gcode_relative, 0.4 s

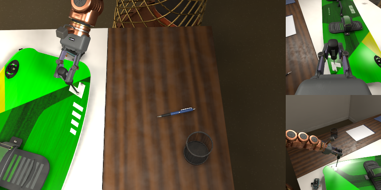R 755 305 219, 80 29 -53, 36 -93 2, 26. Camera 953 839 1082, -32 -33 -89, -70 72 -1

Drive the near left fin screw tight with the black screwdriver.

G91 G1 X-0.1 Y-1.6 Z0.0 A-1.6 B-1.5 C-16.7 S1.1
